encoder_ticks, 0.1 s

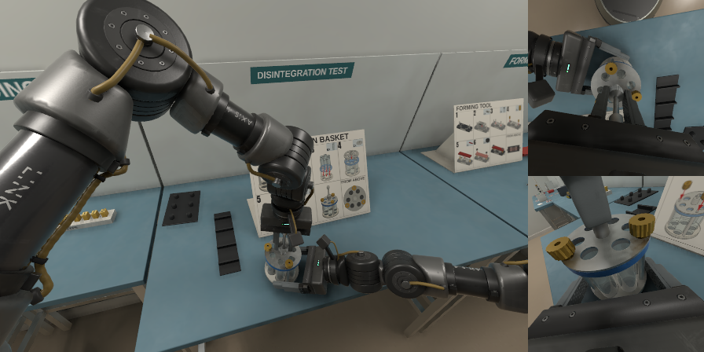R joints 64 39 -102 109 -4 -2 -120, 479 -16 16, 21 90 -39, 97 -22 0, 95. L joints 122 -10 -130 98 -41 26 -165, 480 -13 114, 0 0 -100, 4 100 0, 24. Torso joints 752. Base. Camera 137 7 583, 80 7 -59, 9 -100 0
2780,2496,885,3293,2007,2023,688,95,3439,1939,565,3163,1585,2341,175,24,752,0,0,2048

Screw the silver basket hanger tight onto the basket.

2780,2495,885,3292,2006,2023,688,85,3426,1950,586,3161,1556,2334,305,34,752,0,0,2048
